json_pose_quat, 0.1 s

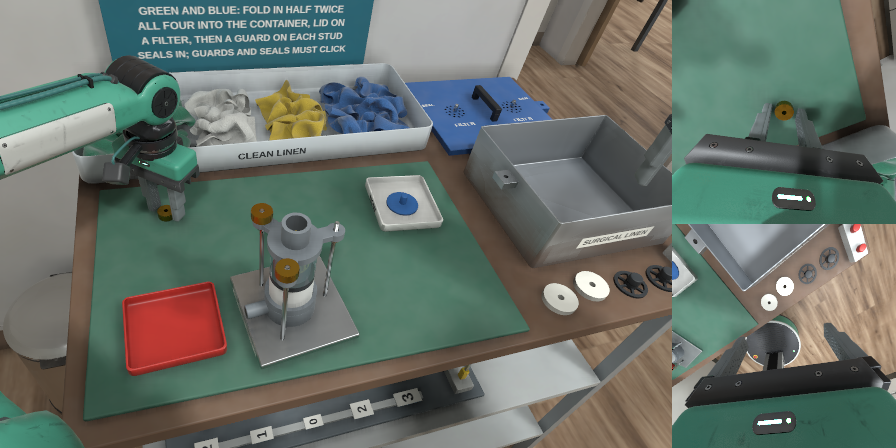R 571 -220 260, 0 0 -100, 0 -100 0, 110. L 596 464 27, 1 -1 -100, 27 96 -1, 35. Base. Camera 77 190 591, 70 1 -72, 13 -98 12
{"right": {"position": [0.571, -0.220, 0.260], "rotation": [0.001, 1.000, 0.000, -0.001], "gripper": 0.110}, "left": {"position": [0.596, 0.464, 0.027], "rotation": [0.003, 0.135, 0.991, -0.004], "gripper": 0.035}, "base": [0.000, 0.000, 0.000]}

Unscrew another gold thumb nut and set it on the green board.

{"right": {"rotation": [0.000, 1.000, 0.000, -0.001]}, "left": {"position": [0.596, 0.463, 0.028], "rotation": [0.003, 0.144, 0.990, -0.005]}}
